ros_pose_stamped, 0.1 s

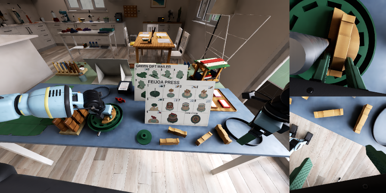R 420 -376 221, 1 0 -100, 68 -74 1, 110. L 522 291 80, 26 1 -97, 6 -100 1, 31. Base. Camera 183 10 588, 73 9 -67, 12 -99 0
right_pose: {position: {x: 0.4198, y: -0.3755, z: 0.2209}, orientation: {x: 0.932, y: 0.363, z: 0.003, w: 0.002}}
right_gripper: {position: 0.1100}
left_pose: {position: {x: 0.5223, y: 0.2908, z: 0.0795}, orientation: {x: -0.991, y: -0.032, z: -0.132, w: 0.001}}
left_gripper: {position: 0.0310}
base: {forward: 0.0000, left: 0.0000, turn_left: 0.000}

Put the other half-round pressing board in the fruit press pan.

right_pose: {position: {x: 0.4198, y: -0.3755, z: 0.2449}, orientation: {x: 0.932, y: 0.364, z: 0.003, w: 0.002}}
left_pose: {position: {x: 0.5195, y: 0.2895, z: 0.1016}, orientation: {x: -0.991, y: -0.032, z: -0.128, w: 0.001}}
